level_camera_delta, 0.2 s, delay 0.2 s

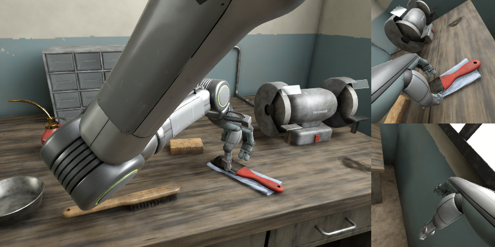R 992 162 308, 0 100 0, 47 0 88, 114, tips 18 -13 147, 25 124 148, 5 125 149, -15 125 145, -33 123 122. L 151 393 649, 0 100 0, -70 0 -71, 63, tips 18 -15 148, 28 -96 149, 8 -96 149, -12 -48 78, -26 -47 71. Camera 435, 0 40 92, 100 -1 0

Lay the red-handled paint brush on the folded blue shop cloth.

R500500500500500500500 L510421469500500500516t500508500i500491500m500492500r500500500l500500500
